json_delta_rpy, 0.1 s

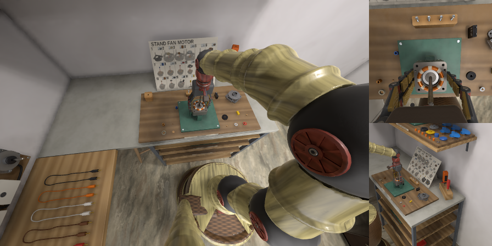R 455 127 108, 1 0 -100, 16 -99 0, 84. Camera 40 195 677, 47 1 -88, 3 -100 0

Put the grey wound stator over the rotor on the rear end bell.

{"arm": {"position": {"x": -0.1, "y": -0.1, "z": -3.0}, "rotation": {"roll": -0.2, "pitch": 0.0, "yaw": 0.1}, "grip": 0.71}}
